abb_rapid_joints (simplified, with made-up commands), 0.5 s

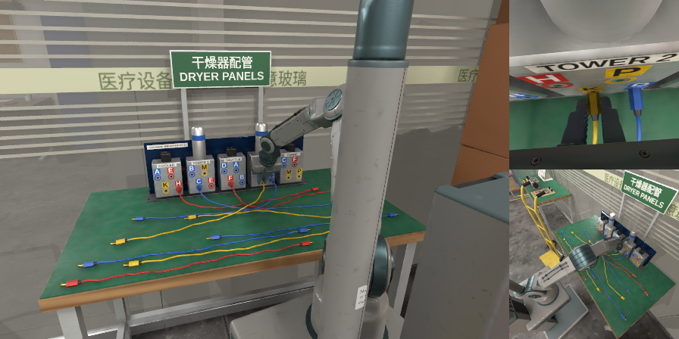R joints 36 47 40 88 -53 31 35, 729 -121 49, 49 -6 -87, -14 -99 0, 14. Torso joints 435. Camera -304 373 535, 85 -38 -36, -41 -91 1
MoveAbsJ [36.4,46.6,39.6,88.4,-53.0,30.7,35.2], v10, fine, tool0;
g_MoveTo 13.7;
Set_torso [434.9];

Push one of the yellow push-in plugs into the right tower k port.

MoveAbsJ [35.8,47.5,39.4,86.7,-53.3,30.6,35.0], v20, fine, tool0;
g_MoveTo 0.0;
